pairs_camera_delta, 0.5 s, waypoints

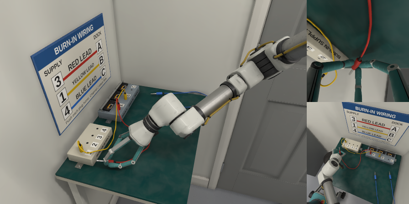R -153 208 772, -69 65 31, 20 59 -78, 9, tips 0 -15 199, 6 5 198, -8 6 197. Base. Camera 669, 0 -80 -60

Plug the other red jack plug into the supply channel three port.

position x=-5 y=-52 z=-23 rotation rx=-21.6 ry=+20.6 rz=+16.1 grip=-2 thumb thumb_x=+0 thumb_y=+22 thumb_z=-8 index index_x=-6 index_y=-17 index_z=-6 middle middle_x=+8 middle_y=-16 middle_z=-5 | base forward=+0 left=+0 turn_left=+0.0
